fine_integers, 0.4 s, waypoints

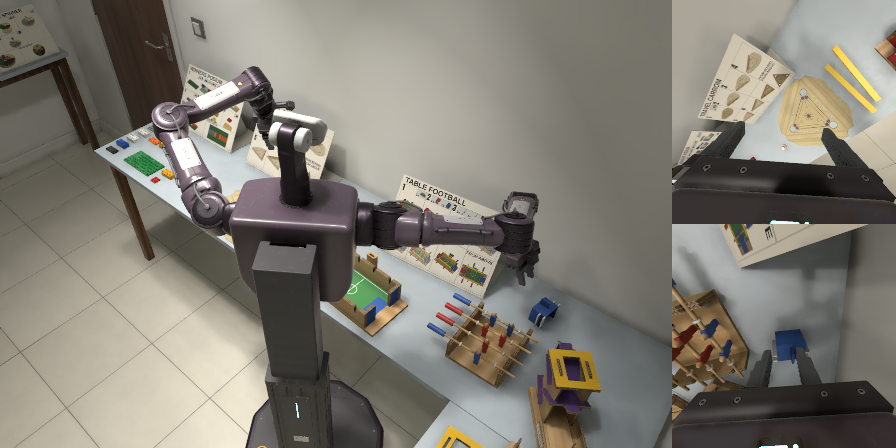R 290 -670 152, -14 -28 -95, 74 -66 9, 34. L 629 197 431, 42 -2 -91, -90 -5 -42, 110. Base. Camera -909 -235 1446, 73 10 -68, 12 -99 -2
29035,-67048,15208,26672,11754,-3604,3393,62903,19740,43102,-20299,19474,-4695,11000,0,0,0

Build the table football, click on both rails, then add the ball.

27339,-72676,13055,26832,11411,-5858,3392,62892,19750,43111,-20302,19472,-4698,11000,2,2,0
